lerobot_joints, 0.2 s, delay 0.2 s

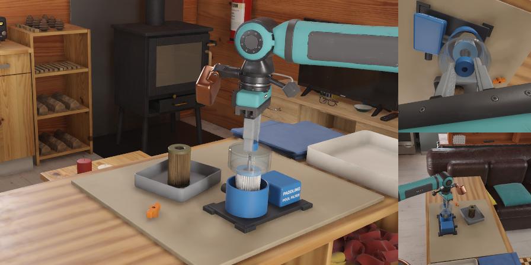R joints -9 -4 96 0 88 -4, 607 88 181, 0 1 -100, -22 97 0, 31. Camera 60 1127 584, 52 -79 -31, -83 -56 4
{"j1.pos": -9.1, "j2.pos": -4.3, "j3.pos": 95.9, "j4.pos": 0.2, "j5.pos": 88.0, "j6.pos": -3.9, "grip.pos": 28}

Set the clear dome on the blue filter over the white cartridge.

{"j1.pos": -9.2, "j2.pos": -4.3, "j3.pos": 98.4, "j4.pos": 0.3, "j5.pos": 85.5, "j6.pos": -3.8, "grip.pos": 18}
